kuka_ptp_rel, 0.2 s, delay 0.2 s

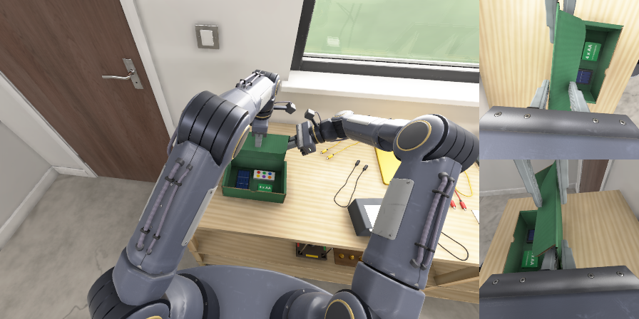R joints 9 56 3 70 37 64 -117, 591 -84 159, 0 82 -57, 100 0 0, 7. L joints -41 62 -36 61 13 68 -75, 582 -3 199, 4 0 -100, -100 1 -4, 34. Torso joints 560. Base. Head 6 52. Camera 49 7 766, 61 7 -79, 11 -99 0

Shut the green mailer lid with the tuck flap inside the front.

R: PTP_REL {A1 0.12, A2 -0.28, A3 0.08, A4 0.60, A5 0.23, A6 -0.52, A7 -0.13}
R: GRIP(46.3)
L: PTP_REL {A1 -0.14, A2 -0.11, A3 -0.01, A4 0.21, A5 -0.02, A6 -0.07, A7 0.06}
L: GRIP(33.5)
